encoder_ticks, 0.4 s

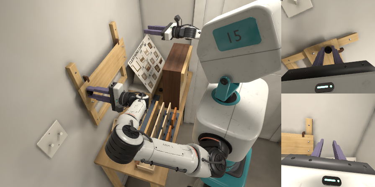R joints 86 75 -59 120 38 -52 57, 602 -339 541, 100 3 -6, 3 -100 0, 40. L joints 134 30 -130 121 23 -82 -163, 619 190 475, 98 19 0, 4 -20 98, 31. Torso joints 391. Base. Camera 49 547 1040, 43 -56 -70, -85 -52 -11
3022,2901,1377,3417,2479,1453,2695,40,3570,2395,565,3424,2314,1113,196,31,391,0,0,2048

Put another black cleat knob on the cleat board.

3022,2900,1377,3416,2480,1454,2694,41,3595,2369,534,3422,2329,1125,106,45,391,0,0,2048
